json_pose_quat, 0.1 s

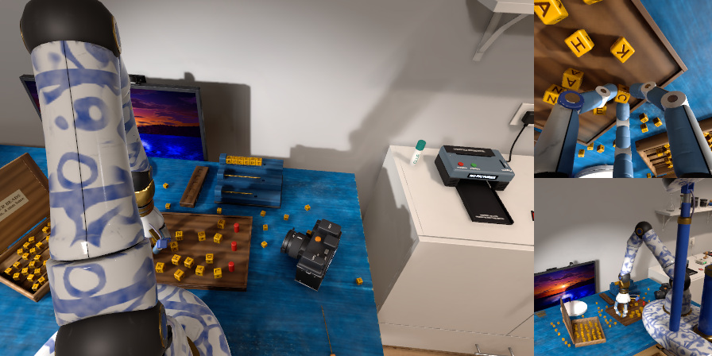R 380 140 36, -4 8 -100, -28 96 9, 18, tips 0 -17 147, 16 9 147, -14 8 147. Base. Camera -78 -167 731, 73 3 -68, 7 -100 3
{"arm": {"position": [0.380, 0.140, 0.036], "rotation": [0.015, 0.142, -0.989, -0.041], "gripper": 0.018, "thumb": [0.000, -0.017, 0.147], "index": [0.016, 0.009, 0.147], "middle": [-0.014, 0.008, 0.147]}, "base": [0.000, 0.000, 0.000]}

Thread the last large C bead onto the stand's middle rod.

{"arm": {"position": [0.381, 0.140, 0.043], "gripper": 0.003, "thumb": [0.000, -0.014, 0.146], "index": [0.010, 0.005, 0.144], "middle": [-0.008, 0.005, 0.144]}}
